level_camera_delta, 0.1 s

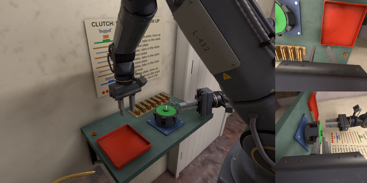R 172 332 533, -98 12 -14, -12 -99 -2, 6. L -52 317 493, 1 100 0, -78 1 -62, 35. Base. Camera 408, -2 43 90, 100 4 0

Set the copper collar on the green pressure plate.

R500500500500500500502 L449516490500500501500 B500500500
